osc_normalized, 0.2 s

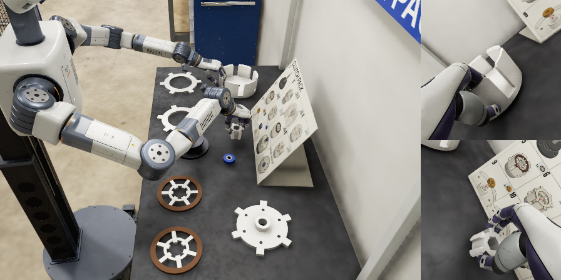R 676 -25 63, 0 0 -100, 90 44 0, 40, tips 14 19 124, 24 76 125, 6 73 125, -10 43 57, -21 41 52. L 683 326 39, 38 -10 -92, -89 21 -39, 5, tips 16 -36 124, 21 -58 124, 5 -53 125, -12 -54 122, -28 -58 109. Base. Camera 397 -1022 939, 13 73 -67, 99 -17 1

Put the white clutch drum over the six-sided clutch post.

[0.000, 0.000, 0.000, 0.000, 0.000, 0.000, 0.47, 0.000, 0.000, 0.000, 0.000, 0.000, 0.000, 0.000, 0.000, 0.000, 0.000, 0.000, 0.000, 0.000, 0.000, 0.000, -0.060, -0.080, 0.106, -0.002, 0.007, -0.067, 1.00, 0.004, -0.041, -0.032, -0.004, 0.019, -0.008, -0.001, 0.008, -0.003, 0.001, 0.007, -0.004, 0.000, 0.000, 0.000, 0.000, 0.000, 0.000]
